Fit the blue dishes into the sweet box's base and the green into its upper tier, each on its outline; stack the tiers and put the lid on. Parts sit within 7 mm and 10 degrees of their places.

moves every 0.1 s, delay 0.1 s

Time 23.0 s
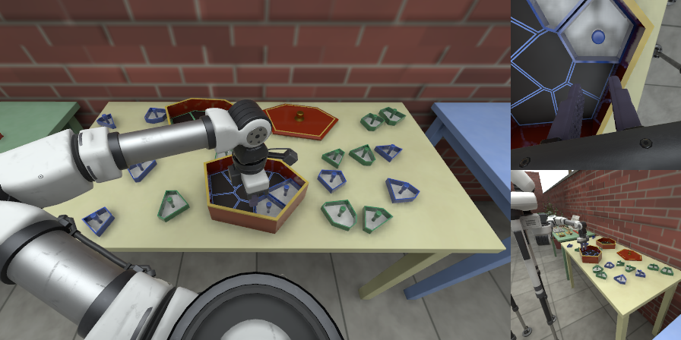C549 R491619331500600501532500405028e417555280 E500550

R439500498500495500500
R438500498499495500500
R439500497499495500500
R439500497500495501500
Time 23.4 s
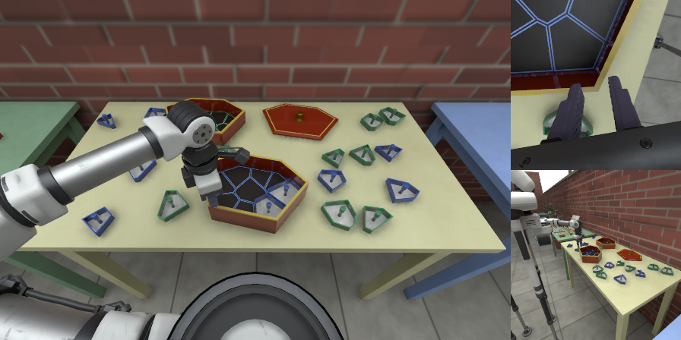C549 R467618330501600500538500408028e411558259 E500550

R439500498500495501500
R439500498500496501500
R439500498500496500500
R439500497500495500500
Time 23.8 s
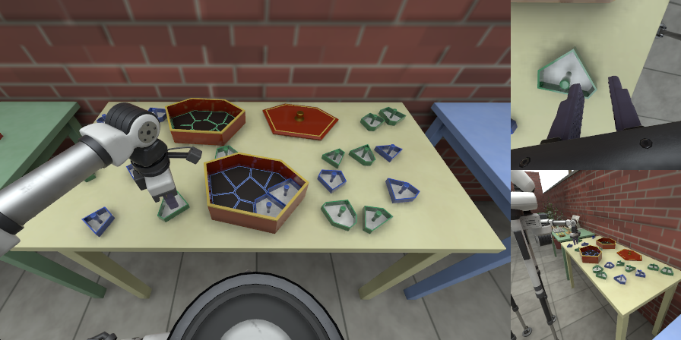C549 R445618329500600500543500410028e411560247 E500550

R439500497500495501500
R439501498500495501500
R439501498500495501500
R439502498500495500500
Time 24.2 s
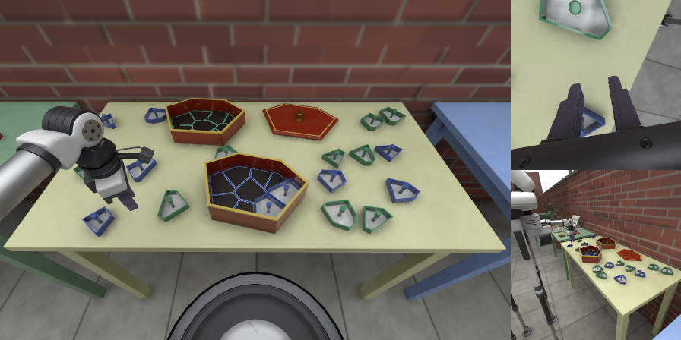C549 R417618328500600500550500413028e411562238 E500550

R442509498500496501500
R447518498500496501500
R460523499
R475522499500498500500
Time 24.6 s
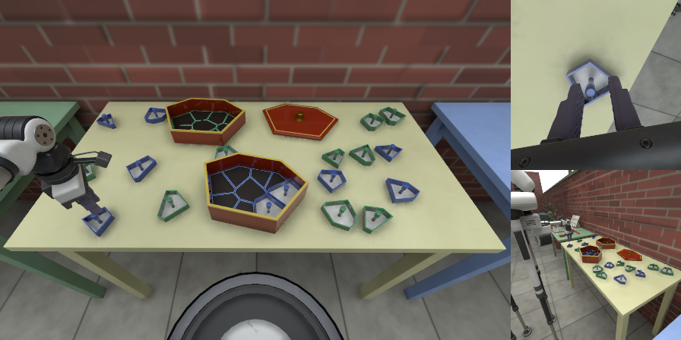C549 R396624326500600500555499416028e411565238 E500550

R489514500
hold
hold
hold
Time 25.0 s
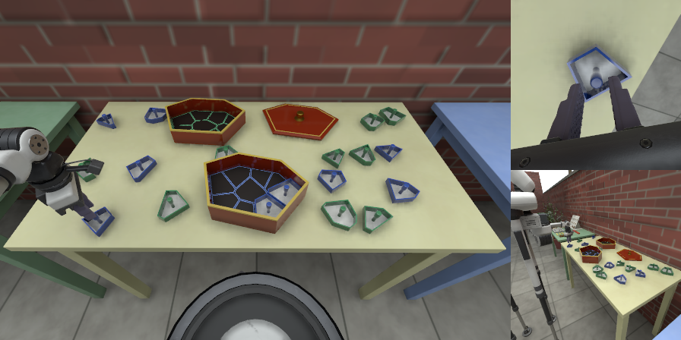C549 R393628326501600500555499417028e410567238 E500550

hold
R500502500
R500505500
R499513500
R499518499
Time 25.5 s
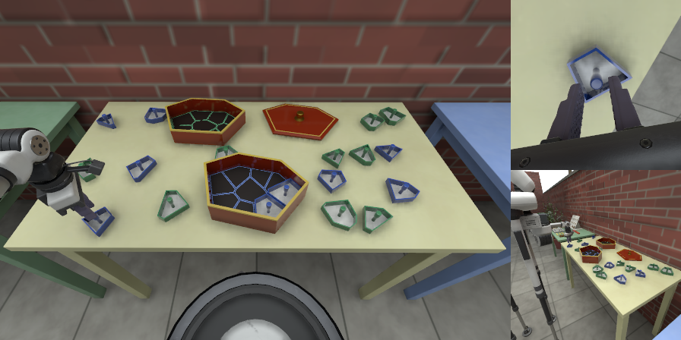C549 R393629326500600500555500417028e410568238 E500550

R499518499
R500513499500500501472
R500507500
R500503500
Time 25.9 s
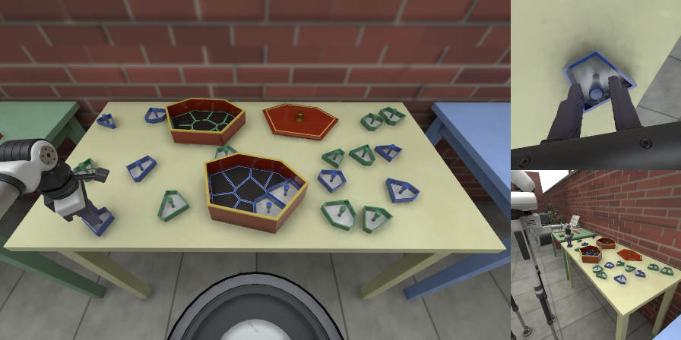C549 R393635326500600500555500417028e410571238 E500550

hold
hold
hold
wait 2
R500495500
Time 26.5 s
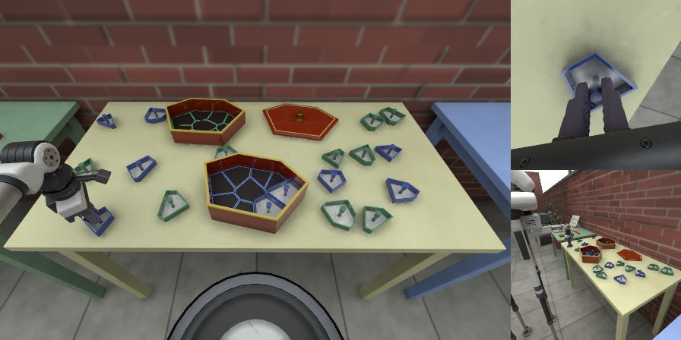C549 R393636326500600500555500417014e410571238 E500550

R500488500
R501475500e501491497
R504464500
R516456501500498499500
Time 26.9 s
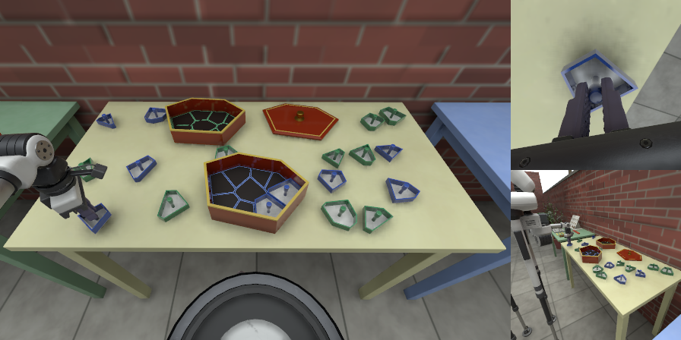C549 R394627326500600500555500417014e410567238 E500550

R528454502500497499500
R542461503500495500500
R550471504500494500500
R554484504500494500500
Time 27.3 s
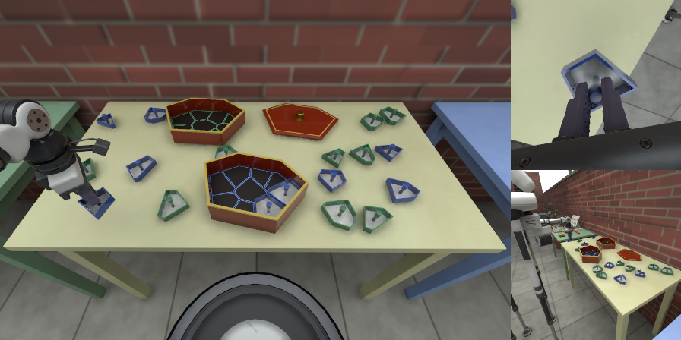C549 R409611327499600500560500420014e412558238 E500550

R555493504500494499500
R556498504500493499500
R556500504500493499500
R556500504500493500500
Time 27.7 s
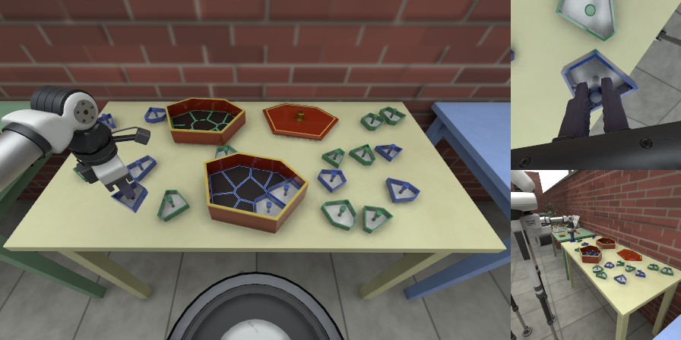C549 R431609329500600500568500426014e412554241 E500550

R556500504500494500500
R555500504500494500500
R555500504500494499500
R555500504500493499500
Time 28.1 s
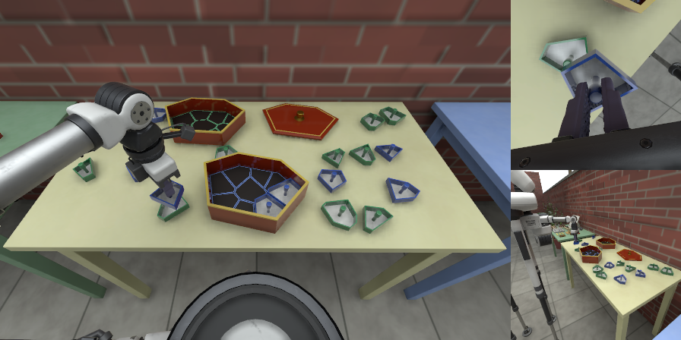C549 R453609330499600500574501432014e413550250 E500550

R556500504500493499500
R556500504500493500500
R555500504500494500500
R552502504500494500500
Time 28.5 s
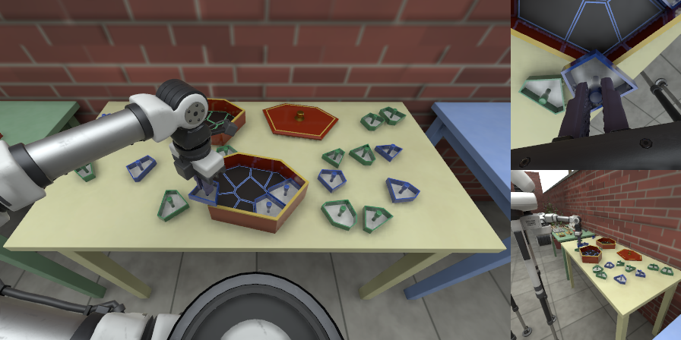C549 R476610332499600500580501440014e416545266 E500550

R548504503500494499500e512494541
R536506502500496499500
R523506501500498499500
R510504501500499500500
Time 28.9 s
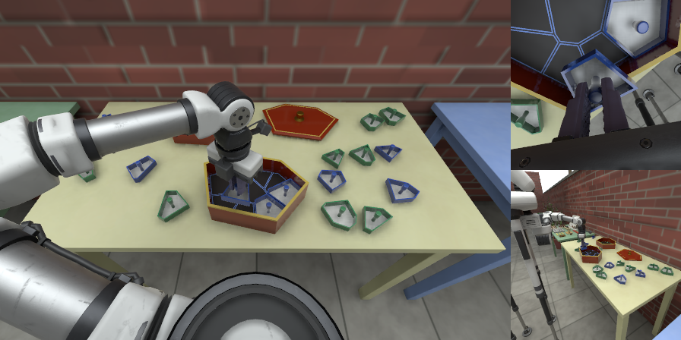C549 R491612333500600500583500444014e420544279 E500550

hold
hold
hold
R500499500
R500500500
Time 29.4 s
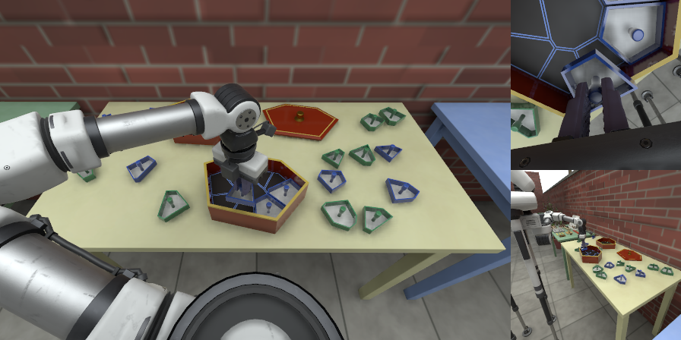C549 R492613333500600500583500445014e420543280 E500550

R500505499
R501511499
R501515499
R500517499
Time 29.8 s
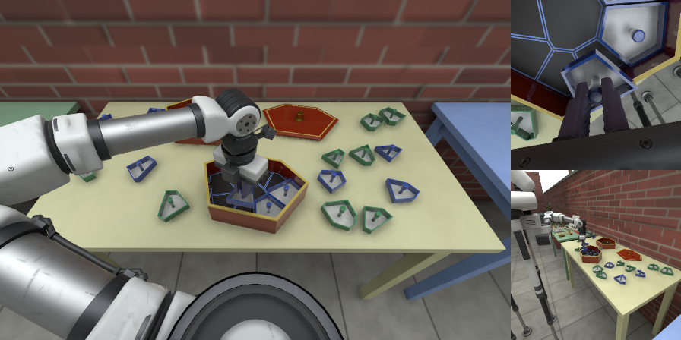C549 R492616333500600500583500445014e420545281 E500550

R499518498
R500518498
R500517499
R500516499
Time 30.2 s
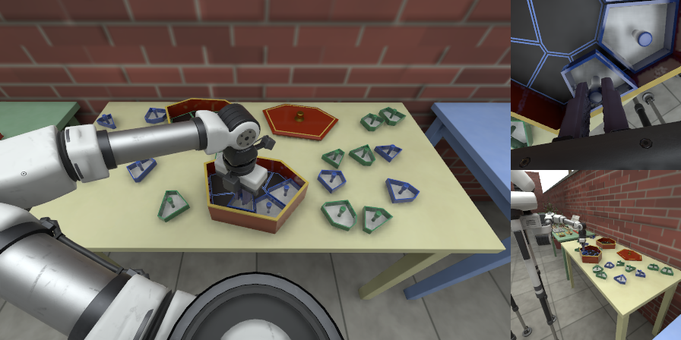C549 R492624332500600500583500445014e420548282 E500550

R501515500
R501514499
R501512500
R500508500
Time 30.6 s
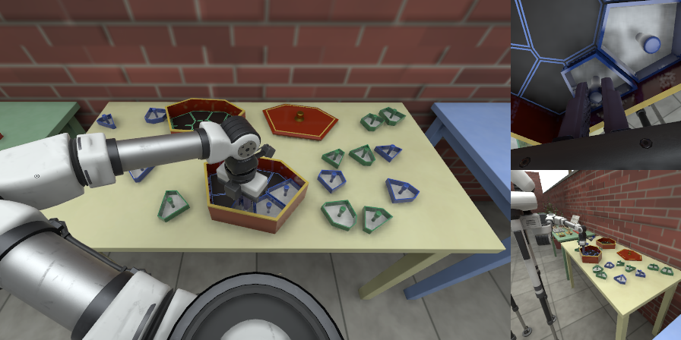C549 R492629332500600500583500445014e419550283 E500550

R500504500
hold
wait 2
R500500500500500500514
R500501500
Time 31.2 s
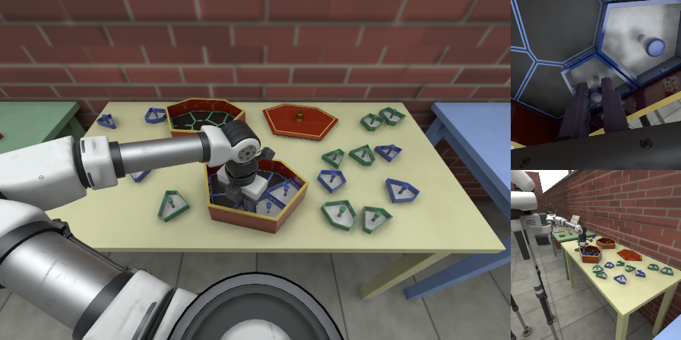C549 R492631332500600500583500445014e419551284 E500550

hold
R500498500
R500488500
R500477501
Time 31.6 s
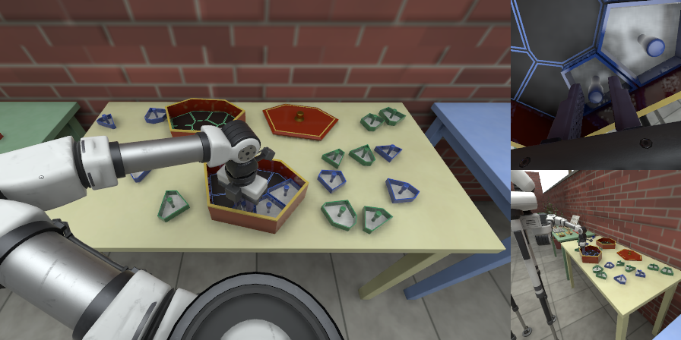C549 R492629332500600500583500445028e419550283 E500550

R505471503500498500500
R513473506500497500500
R527483512500494500500
R540493517499491500500
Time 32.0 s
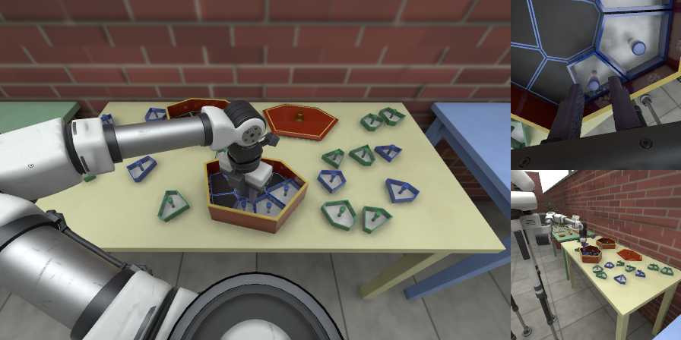C549 R497619335500600500586500448028e423545287 E500550

R549499521500489500500e529506553
R552501523500488500500e532515555
R552501523500488500500e535513551
R552500523500487500500
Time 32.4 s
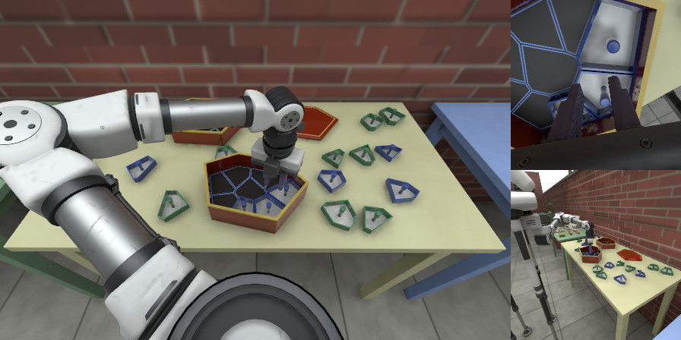C549 R518619343500600500593500463028e436548308 E500550

R553500523500487500500
R553500523501488500500
R553500523501488500500
R552501523501488500500
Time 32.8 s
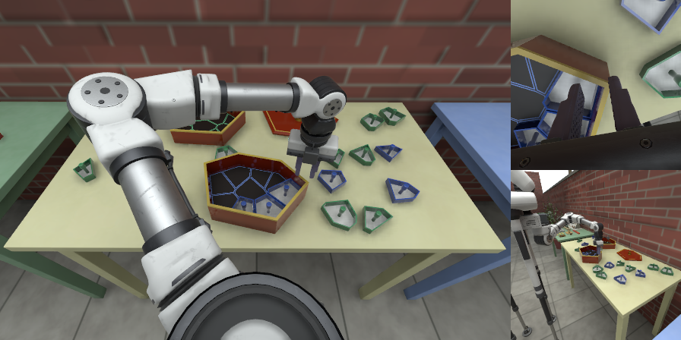C549 R536619351499600500597501478028e450547320 E500550

R550509522500488499500
R546518520500489499500
R534523515500492500500
R522522510501495500500
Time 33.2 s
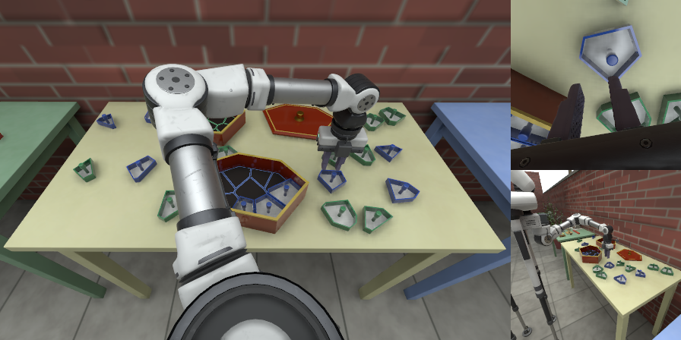C549 R557624360499600499600500495028e473551333 E500550

R510515505
hold
hold
hold
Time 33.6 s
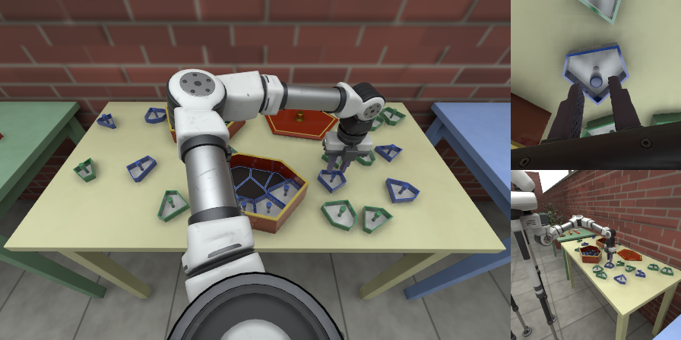C549 R560628362500600500600500497028e476553334 E500550

hold
R500502500
R500505500
R500512500
R500518499
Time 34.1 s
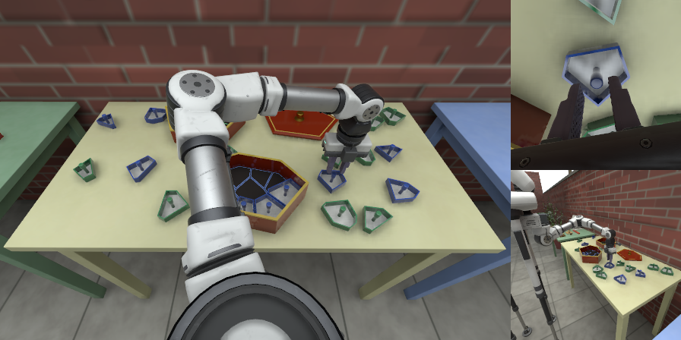C549 R560630362500600500600500496028e476554334 E500550

R500517499
R500512500500500500472
R500507500
hold
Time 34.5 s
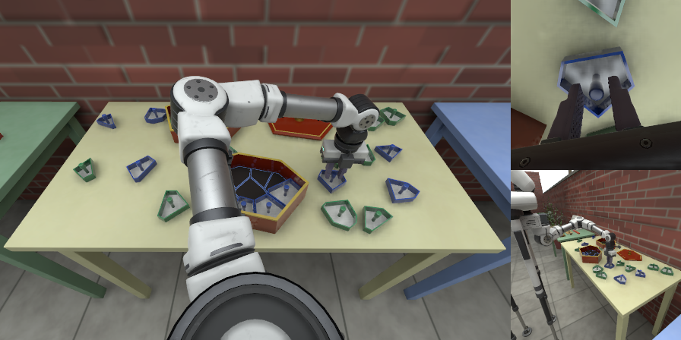C549 R560636362500600500600500497028e476557335 E500550

R500501500
hold
hold
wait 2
R500491500
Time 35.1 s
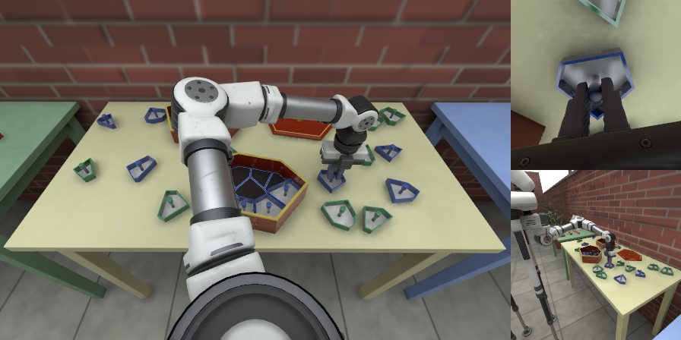C549 R560636362500600500600500497014e476557335 E500550

R499480500
R494463498500504500500
R486451496500510500500
R472447492500520500500
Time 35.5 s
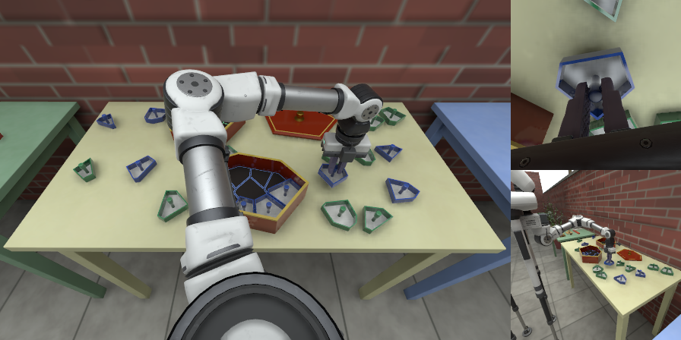C549 R557623361500600501600500491014e473550332 E500550

R459454489499528500500
R449472486499534500500e452496476
R446487485499537500500
R445497485500538500500
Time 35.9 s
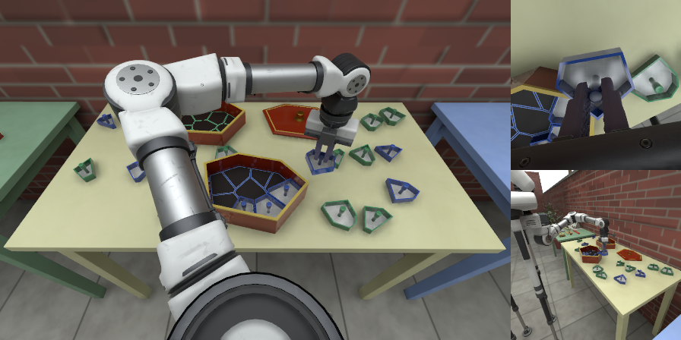C549 R539610356500600500586500449014e455547323 E500550

R445499485500538500500
R444501484500538500500
R444501484500539500500
R445500485500539500500
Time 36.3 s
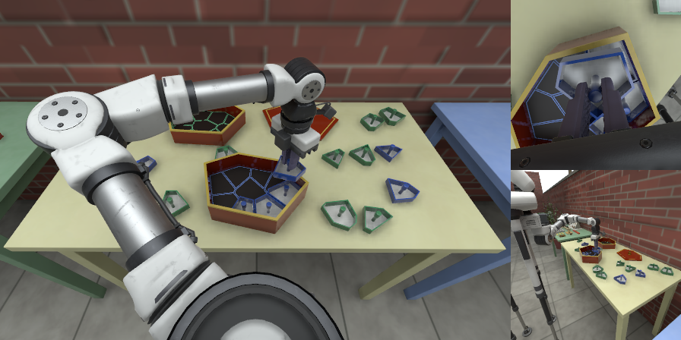C549 R516610350501600501548500412014e436552309 E500550

R445500485500538501500
R446500485500538501500
R446500485500538501500
R448502486499537500500
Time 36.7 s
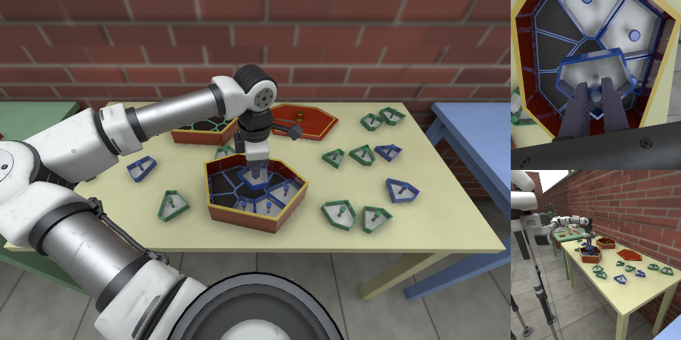C549 R497610344500600501504501400014e424556296 E500550

R452505487499533500500
R464506490500525500500
R477505494500517501500
R490503497
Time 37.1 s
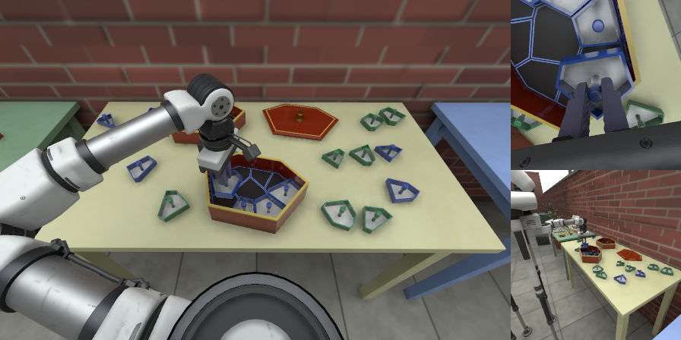C549 R479612339500600500462500408014e415564277 E500550

R497502499500503500500
hold
R500500500500500500500
hold
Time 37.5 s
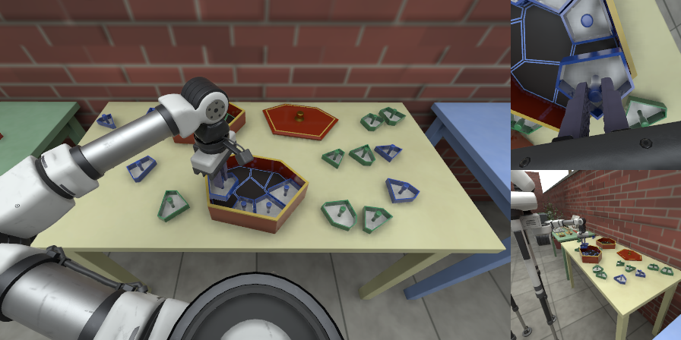C549 R478613339500600500459500409014e414565277 E500550

R500502500
R500508500
R499513500
R499516500
